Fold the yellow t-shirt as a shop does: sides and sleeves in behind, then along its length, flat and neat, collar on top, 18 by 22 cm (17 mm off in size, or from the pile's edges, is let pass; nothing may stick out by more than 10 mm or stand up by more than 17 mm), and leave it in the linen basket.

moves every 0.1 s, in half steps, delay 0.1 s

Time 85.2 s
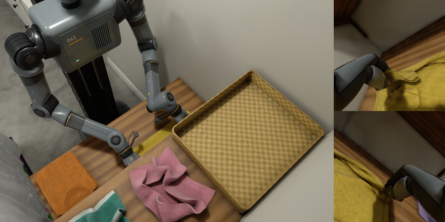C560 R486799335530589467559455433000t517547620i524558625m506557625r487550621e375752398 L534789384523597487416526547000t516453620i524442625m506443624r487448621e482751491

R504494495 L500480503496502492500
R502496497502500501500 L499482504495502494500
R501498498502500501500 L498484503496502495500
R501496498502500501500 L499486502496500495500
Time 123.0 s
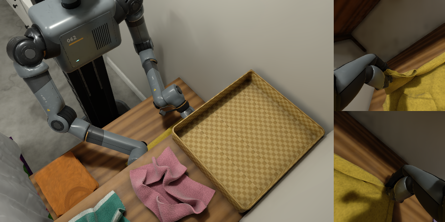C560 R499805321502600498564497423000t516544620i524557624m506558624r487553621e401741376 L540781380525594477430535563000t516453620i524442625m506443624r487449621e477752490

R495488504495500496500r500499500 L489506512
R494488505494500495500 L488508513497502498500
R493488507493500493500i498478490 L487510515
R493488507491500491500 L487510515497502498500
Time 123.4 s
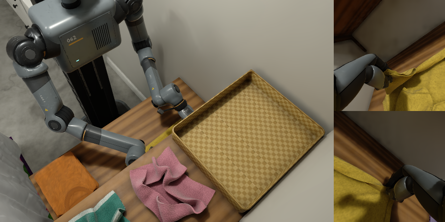C560 R498802322506600493564490424000t516544621i524557625m506558625r487552621e396743378 L537783383527593475432537563000t516453620i524442625m506443624r487449621e473752494

R490488507489500492500 L488510513
R487490511485500489500t506529483i498477489m500487494 L488512513
R489492512485500487500 L488512513500500497500
R490498510483500486500 L489512512498502496500
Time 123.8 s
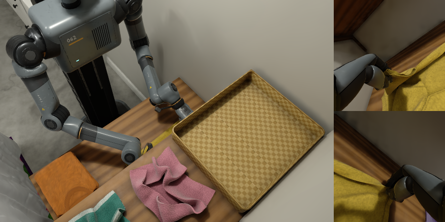C560 R496800323512598485563481425000t516544621i524557625m506558625r487552621e391746380 L535785386527593474433538563000t516453620i524442625m506443624r487449621e471752497

R490500510483500486500 L490512510
R492504511485500487500 L494512508498502499500
R494504508487500488500 L495510506498500499500
R494506508489500492500r500499500 L495508506498500499500
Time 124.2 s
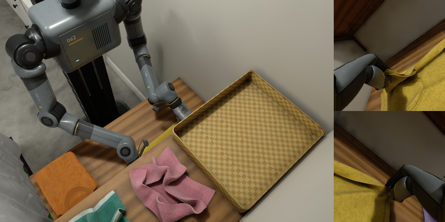C560 R494800325523593472560464428000t516544621i524557625m506558625r487552621e385749387 L533787388529592472434540564000t516453620i524442625m506443624r487449621e467752499

R496504505494500495500 L498504503
hold
hold
hold
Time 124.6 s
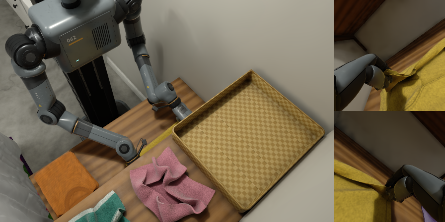C560 R493800326526591469559459430000t516544621i524557625m506558625r487551621e385750389 L533788389529591472434541564000t516453620i524442625m506443624r487449621e466752500

hold
hold
R500496497
R501494496
R502490494
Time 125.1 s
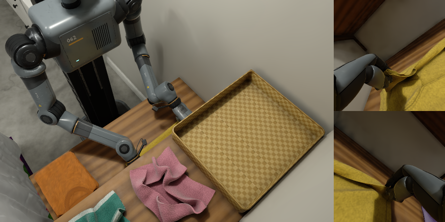C560 R494800325526591469559459430000t516544621i524557625m506558625r487551621e385749388 L533788389529591472434541564000t516453620i524442625m506443624r487449621e466752499

R502490494
R501488496498500499500
R500486497e494498491
R497486500498500499500
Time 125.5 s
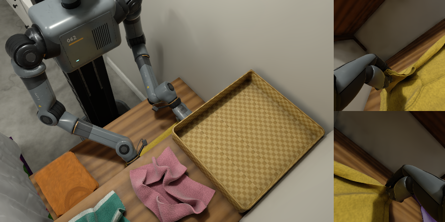C560 R494798324526591468559459430000t516544621i524557625m506558625r487551621e385749388 L533788388529591472434541564000t516453620i524442625m506443624r487449621e466752499

R496488502497500498500
R496492505497500498500
R498492503497500498500
hold
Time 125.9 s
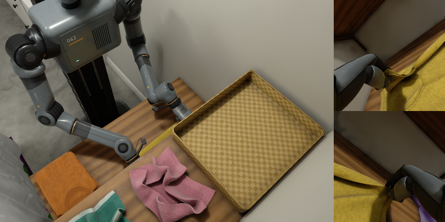C560 R493795325528590467558457431000t516544621i524557625m506558625r487551621e383749388 L533788388529591472434541564000t516453620i524442625m506443624r487449621e466752500

hold
hold
hold
R498500503498500496500
R495502506496500495500
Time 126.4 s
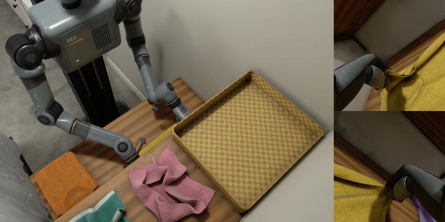C560 R493795325529589465557455431000t516544621i524557625m506558625r487551621e382750388 L533788388529591472434541564000t516453620i524442625m506443624r487449621e466752500

R491504509494500495500
R493502510490500493500
R493504510490500490500
R492508511490500490500
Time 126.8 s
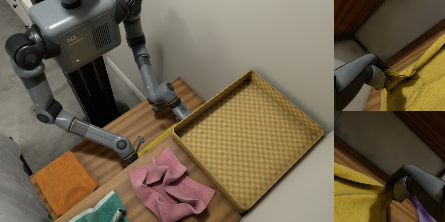C560 R492795327533585460555448434000t516544621i524557625m506558625r487551621e380751391 L533788389529591472434541564000t516453620i524442625m506443624r487449621e466752500

R492510511490500493500
R492512511492500494500
R495512511493500493500
R494512508495500494500
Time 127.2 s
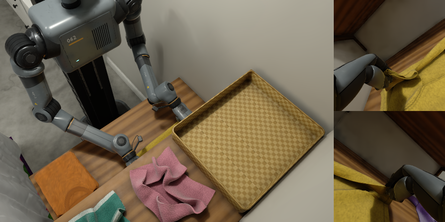C560 R490798329538581455551441438000t516545621i524557625m506558625r487551621e378751392 L533788389529591472434541564000t516453620i524442625m506443624r487449621e466752500

R496512505
R499512502
R500508500
R500506500
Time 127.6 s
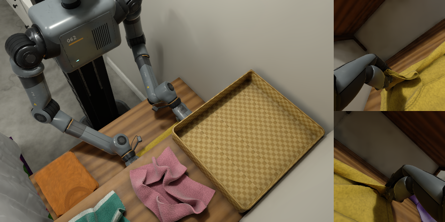C560 R490800330539580454551440438000t516545621i524557625m506558625r487551621e378750391 L533788388529591472434541564000t516453620i524442625m506443624r487449621e466752500

hold
hold
hold
R502492497t505526486i498480491m500488495r500501500
R505486494t503513495i499488495m500493497r500504500
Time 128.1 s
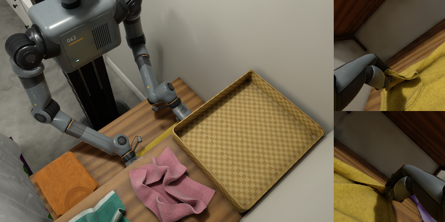C560 R490800330539580454551440438000t516545621i524557625m506558625r487551621e378750391 L533788389529591472434541564000t516453620i524442625m506443624r487449621e466752500

R505488494502500504500t501494502i500501499m500502499r499510500
R502494497505500506500t501490503i500502500m500501499r499507500
R500496497508500506500t501483503i501508500m500507499r499508499
R498498499510500507500t501489502i500504500m500503500r500503500
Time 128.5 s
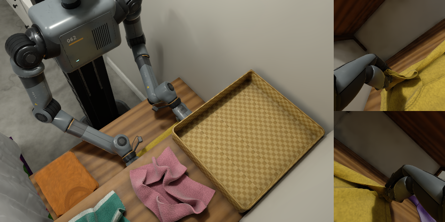C560 R491798329537582456553443437004t517538623i525558624m506559624r486559621e379751393 L533788388529591472434541564000t516453620i524442625m506443624r487449621e466752500

R500496497512500511500t500491500i501507500m500506500r499507500
R501496498513500512500t500499499i500502500m500501500r500503500
R501496498513500512500t500495499i501507500m500507500r499508500
R502500501513500512500t500498500i500502500m500503500r500503500
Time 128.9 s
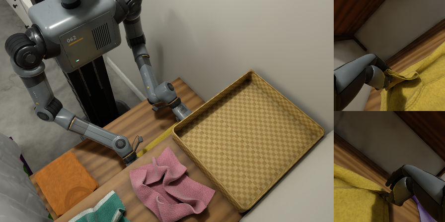C560 R490798328530588464557453432020t517528623i525565624m506565624r486565621e380751393 L533788389529591472434541564000t516453620i524442625m506443624r487449621e466752500

R501500498513500512500t500493500i501507500m500508500r499508500
R501500498516500512500t500497500i500502500m500503500r500503500
R503500500516500512500t500492500i501507500m500507500r499507500
R503500500513500512500t500497500i500502500m500502500r500502500
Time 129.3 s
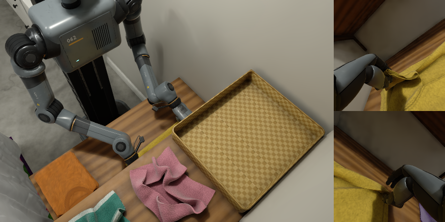C560 R490798328523593473560464428031t517523623i526571624m506571624r485571621e382750391 L533788389529591472434541564000t516453620i524442625m506443624r487449621e466752500

R504500495512500511500t500493500i501507500m500507500r499507500
R504502495510500510500t500498500i500502500m500502500r500502500
R505502496510500507500t500493500i501507500m500507500r499507500
R505502496508500506500t500494500
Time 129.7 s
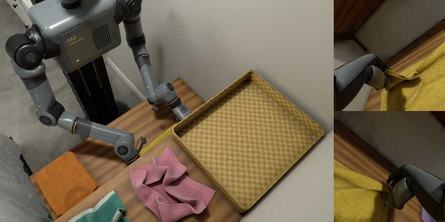C560 R491799328515597482563477425043t517517623i526576625m506577624r485577621e385749386 L533788389529591472434541564000t516453620i524442625m506443624r487449621e466752500

R502500497505500504500
Ri500502500
hold
hold
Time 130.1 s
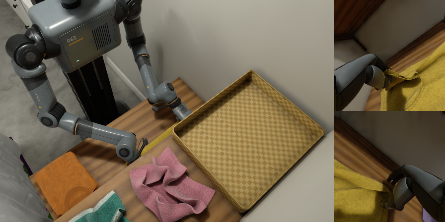C560 R491799328513598485563481425053t517512623i527581624m506582624r484582621e386748385 L533788389529591472434541564000t516453620i524442625m506443624r487449621e466752500

R504500501502500504500t500498500i500502500m500502500r500502500
R512500501507500507500
R519502501516500512500t500496500i500504500m500504500r500504500
R519504501522500518500t500498500i500502500m500502500r500502500
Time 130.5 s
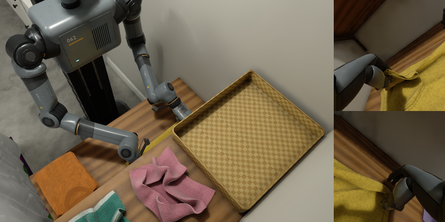C560 R493799328508599491564488424058t517510623i527584625m506584624r484584621e390747383 L533788389529591472434541564000t516453620i524442625m506443624r487449621e466752500

R516506502525500520500t500497500i500503500m500503500r500503500
R513506502526500522500i500502500r500502500e547470462
R510508500525500520500e543464454
R507508497523500519500e542466462
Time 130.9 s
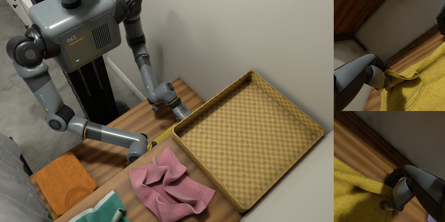C560 R496801329494600508564510424063t517507623i527586625m506586624r484587621e398743378 L533788389529591472434541564000t516453620i524442625m506443624r487449621e466752499

R503506500520500517500e535470471
R503502500517498514500t500502500i500498500m500498500r500498500e529472474
R500502500513500512500t500503500i500499500m500499500
R500500500511500508500t500504500i500497500m500498500
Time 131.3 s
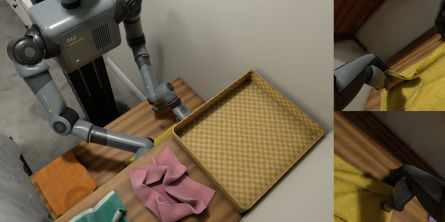C560 R496802329481596522561529427061t517508623i527585625m506586624r484586621e407735371 L533788389529591472434541564000t516453620i524442625m506443624r487449621e466752500

R499500502506500505500t500502500i500499500m500499500r500497500
R496500502505500504500t500502500i500498500r500496500
R498498503505500504500t500503500i500496500m500496500
R498498503505500504500t500502500i500499500m500500501r500496500
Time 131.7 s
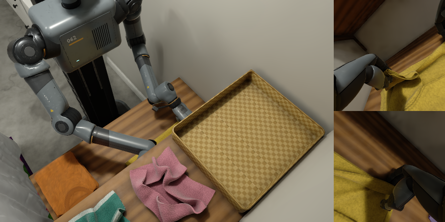C560 R495802330478594527560535428056t517511623i527583625m506584624r484582621e409734370 L533788389529591472434541564000t516453620i524442625m506443624r487449621e466752500

R498500503505500504500t500502500i500498500m500498500r500498500
R496502502504500505500t500504500i500495500m500495500r500496500
R499500502504500505500
R499500502503500502500t500501500i500499500m500500499r500497500
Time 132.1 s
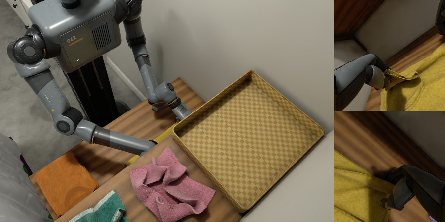C560 R495802330475592530559539429047t517515623i526578625m506579625r485578621e411733370 L533788388529591472434541564000t516453620i524442625m506443624r487449621e466752500

Rt500501500i500500501m500501500r500496500
R499500502i500499500m500498500r500501500
Ri500499500m500499500r500497500
Rm500499500r500497500
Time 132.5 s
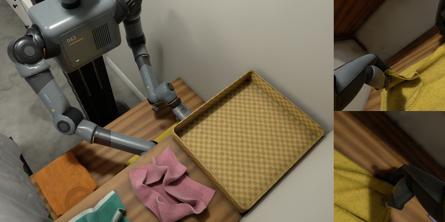C560 R494802330474592531559540430046t517515623i526577625m506579624r485576621e411733370 L533788388529591472434541564000t516453620i524442625m506443624r487449621e466752500

Rt500501500i500499500
Rr500499500
Rr500499500
Rm500498500r500504500
Ri500499500m500500501r500503500
R500500500503500502500t500501500m500500501r500501500
